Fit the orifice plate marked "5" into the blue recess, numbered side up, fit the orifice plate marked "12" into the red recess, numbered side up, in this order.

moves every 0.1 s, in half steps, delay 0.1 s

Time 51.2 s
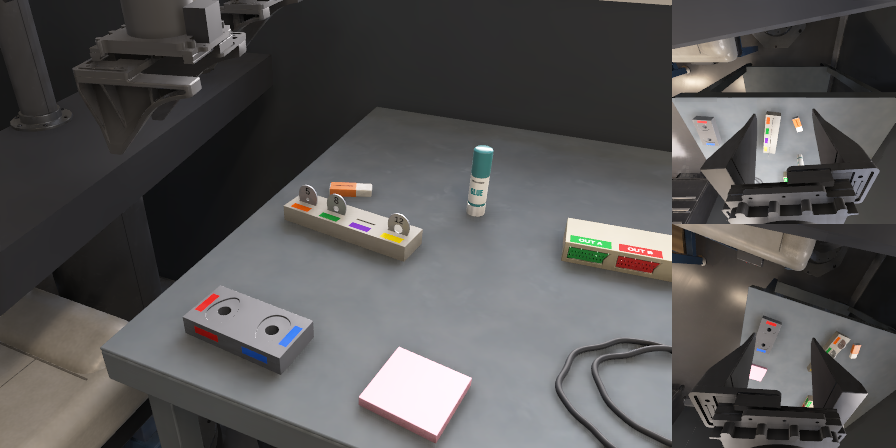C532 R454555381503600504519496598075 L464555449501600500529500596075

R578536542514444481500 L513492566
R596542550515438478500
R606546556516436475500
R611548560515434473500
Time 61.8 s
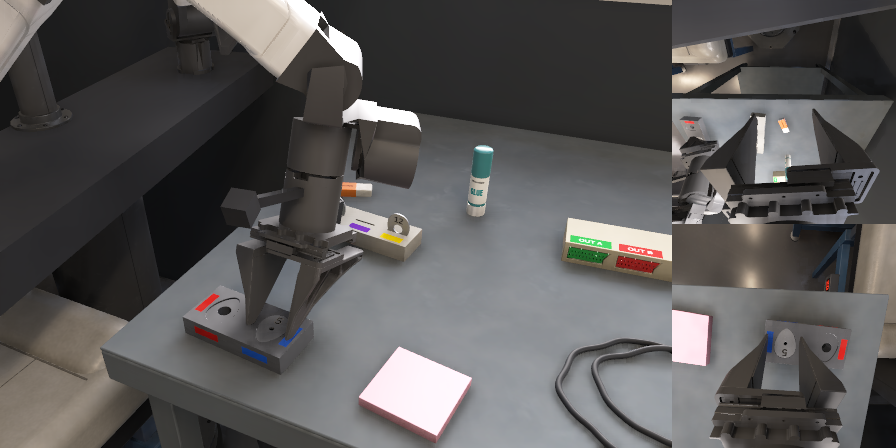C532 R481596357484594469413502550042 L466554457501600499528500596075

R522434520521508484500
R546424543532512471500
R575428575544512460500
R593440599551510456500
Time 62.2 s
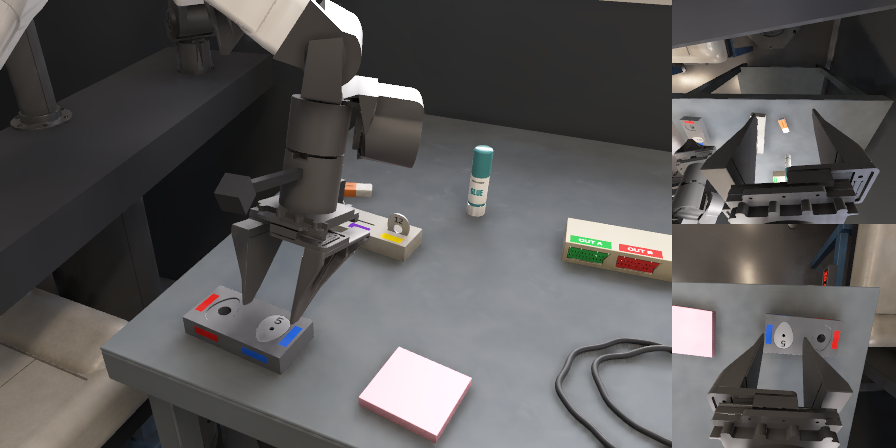C532 R483590360488597478415501553052 L466554457501600499528500596075

R595462610554508461500
R591480616557506466500
R589488613554502470500
R586498606553500471500
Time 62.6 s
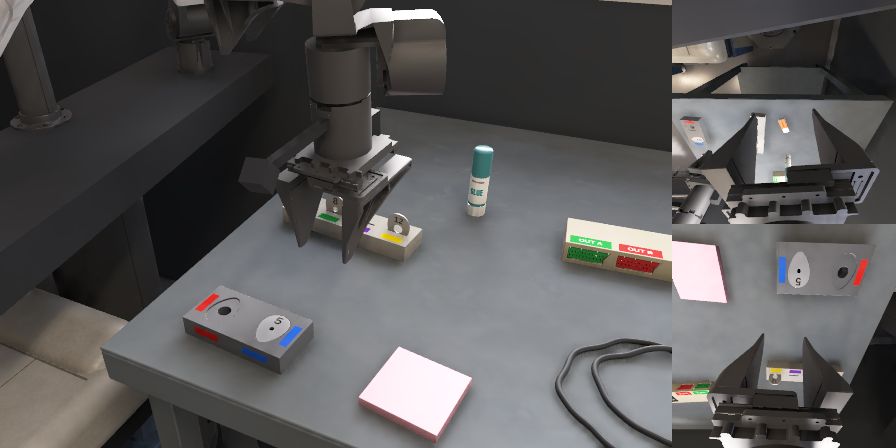C532 R499583379512598513419502559052 L465554457501600499528500596075

R574510594547498477500
R561518583542498481500
R548526567536498487500
R534532554531498490500
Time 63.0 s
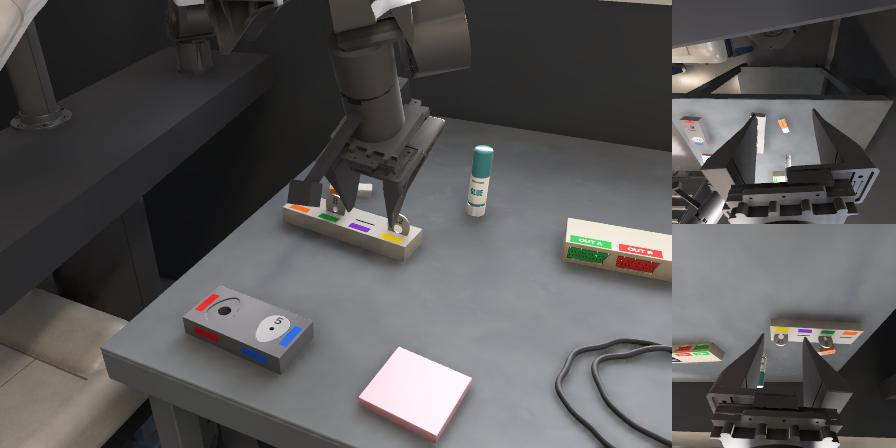C532 R510584392523590536419498558052 L466554457501600499528500596075

R524532544521498493500
R514532533513498495500
R504528523509498500500
hold
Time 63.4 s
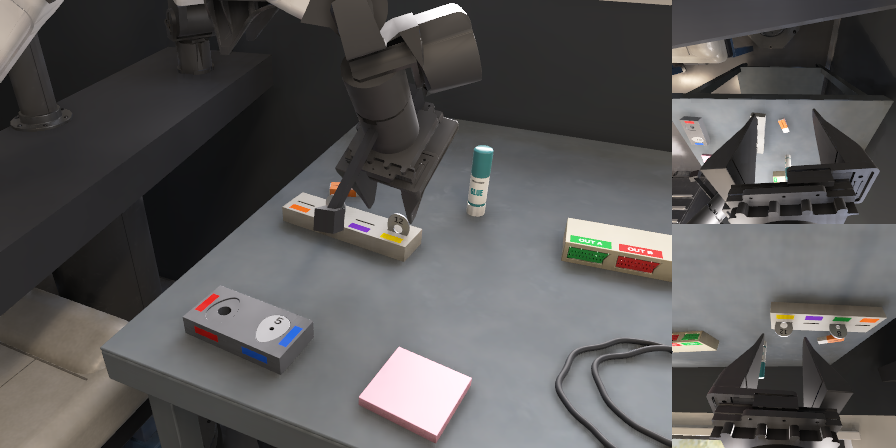C532 R516587399529583548418496557052 L466554457501600499528500596075

hold
hold
R495528512
R501538518502498504500
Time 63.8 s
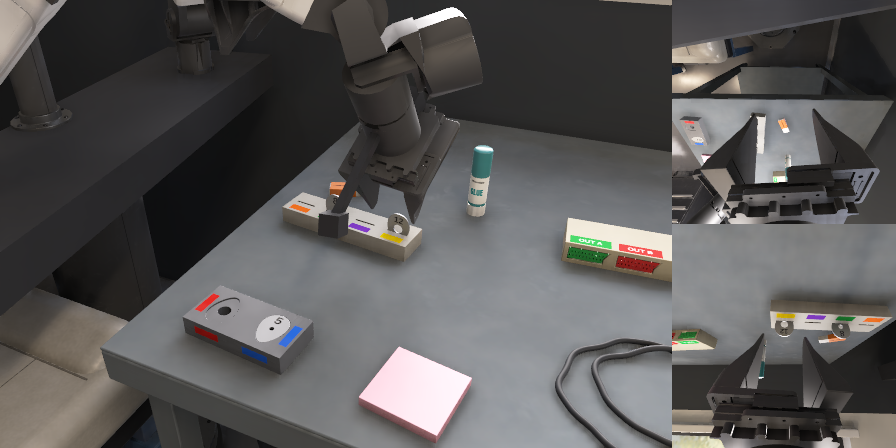C532 R516587400529582549418496557052 L466554457501600499528500596075

R502542520
R502540520
R501534518
R500532516
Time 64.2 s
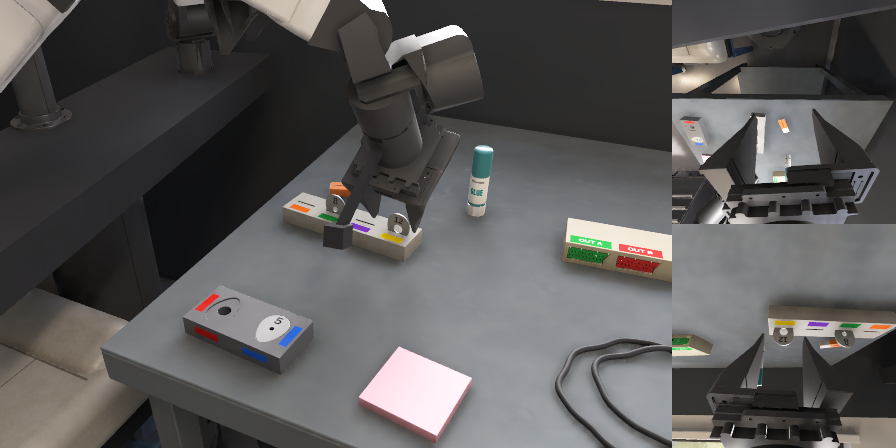C532 R517592402529582549417495556052 L466554457501600499528500596075

R499532514502498504500
R498530513
R497526511
hold
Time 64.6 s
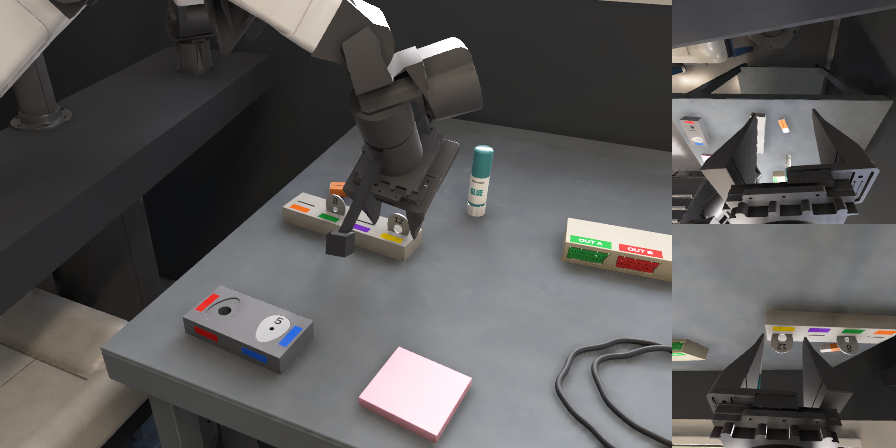C532 R517595403528582550417494556052 L466554457501600499528500596075

hold
R501510506502500499489
hold
hold
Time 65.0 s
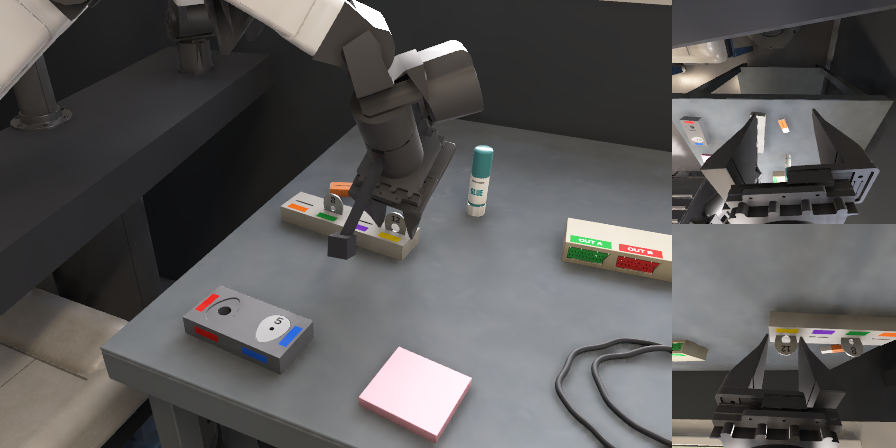C532 R518595404529582550417495556041 L466554457501600499528500596075

hold
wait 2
R492500507495500496500
R491490509491500487500
R490488508490500485500
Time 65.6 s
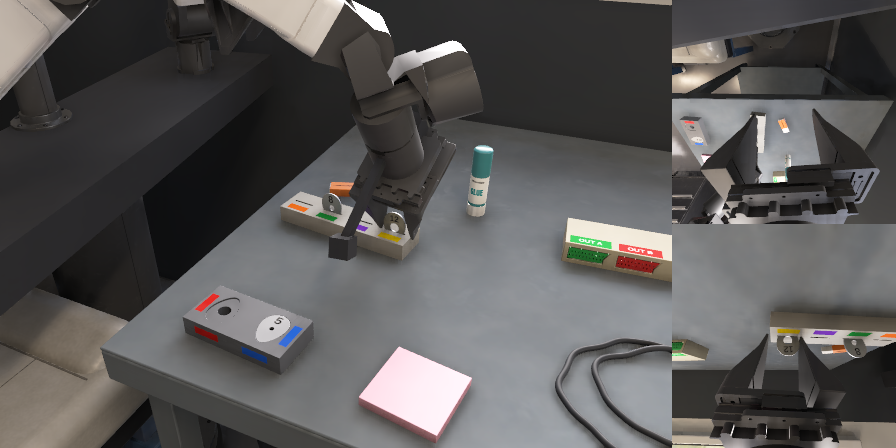C532 R518596404530582550417496556041 L465554457501600499528500596075

R492488507
hold
hold
R497492504
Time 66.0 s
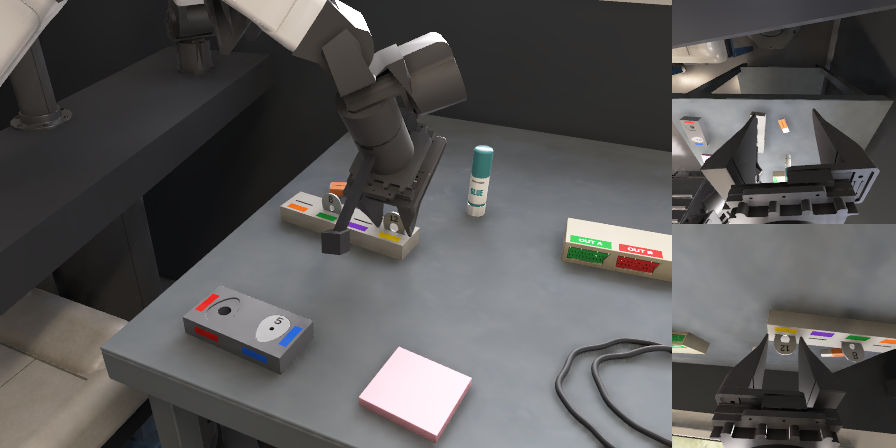C532 R517595404534582546417503555041 L466554457501600499528500596075

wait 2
R497490504499500498497
R497490504499500498496
hold
R499492503499500498497
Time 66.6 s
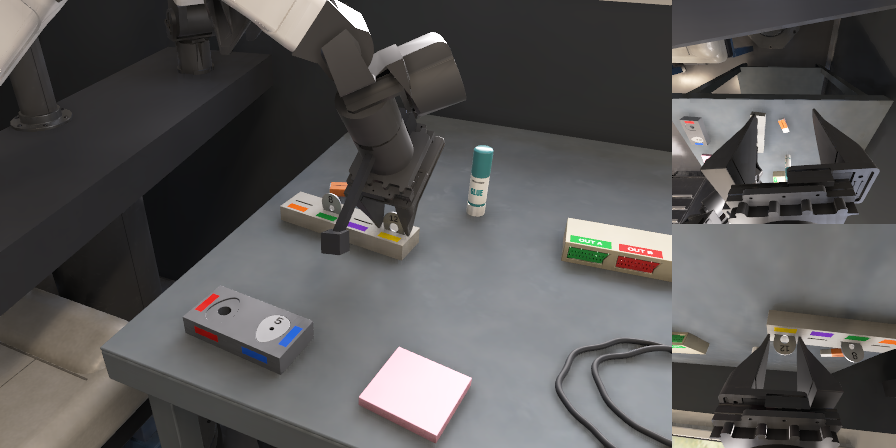C532 R517595404534582546417503555037 L466554458501600499528500596075

hold
R499490503499500498497
hold
R499490503499500498497
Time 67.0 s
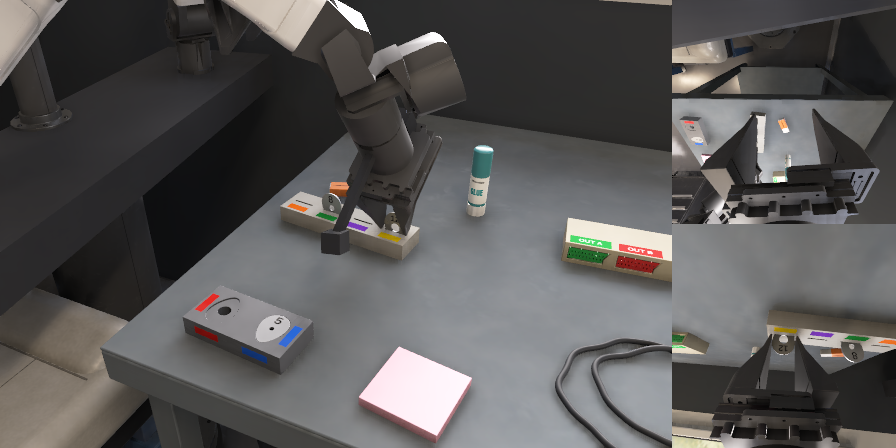C532 R517595404534582546417503555031 L466554458501600499528500596075

hold
R499492503499500498497
R500484504
R505470504
R505456504
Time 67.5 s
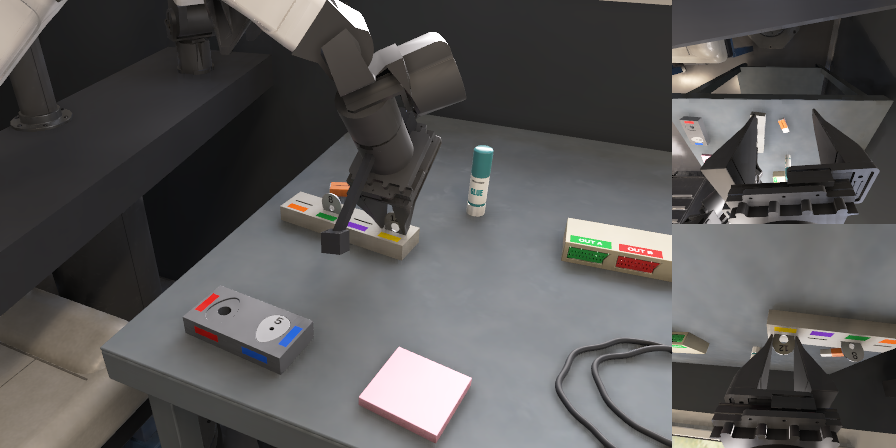C532 R517595404534582546417503555029 L466554458501600499528500596075

R506440503498500496500
R508428493500508500500
R506422481505524504500
R494430472510546518500
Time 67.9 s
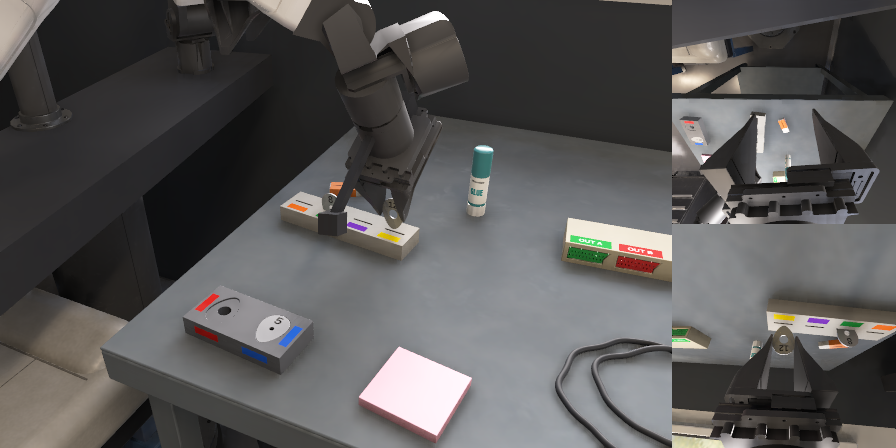C532 R516589404533583545418501557029 L466554458501600499528500596075

R472446458516568533500
R455462447520584541500
R444470440522594545500
R436474437524596544500
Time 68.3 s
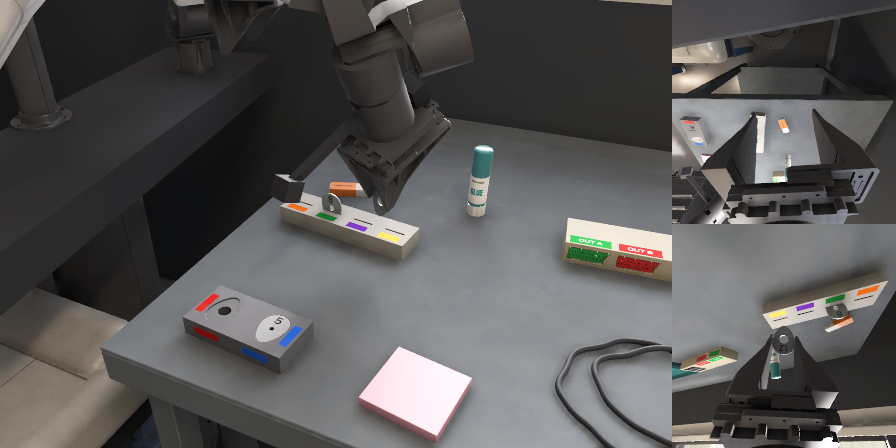C532 R511583398533585541447481583029 L466554458501600499528500596075

R427480438525596546500
R422486438525596546500
R421492436524596544500
R419494435523598542500
